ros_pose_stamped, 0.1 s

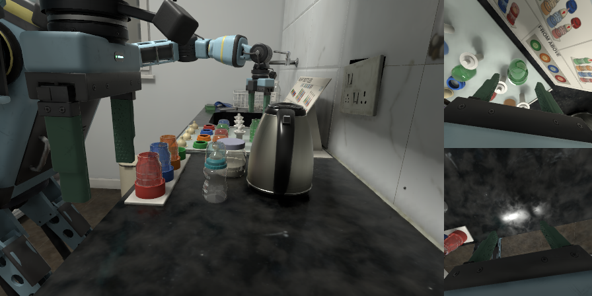R 402 -431 180, 0 1 -100, -1 -100 -1, 89. L 615 368 135, 1 0 -100, 58 -81 1, 75. Base. Camera 534 -680 276, -5 96 -27, 100 6 3
right_pose: {position: {x: 0.4019, y: -0.4307, z: 0.1797}, orientation: {x: -1.000, y: 0.004, z: -0.001, w: 0.006}}
right_gripper: {position: 0.0888}
left_pose: {position: {x: 0.6152, y: 0.3681, z: 0.1350}, orientation: {x: 0.952, y: 0.307, z: 0.005, w: 0.004}}
left_gripper: {position: 0.0755}
base: {forward: 0.0000, left: 0.0000, turn_left: 0.000}

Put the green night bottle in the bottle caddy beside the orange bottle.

left_pose: {position: {x: 0.6151, y: 0.3681, z: 0.1280}, orientation: {x: 0.952, y: 0.307, z: 0.006, w: 0.003}}
base: {forward: 0.0001, left: 0.0001, turn_left: 0.000}
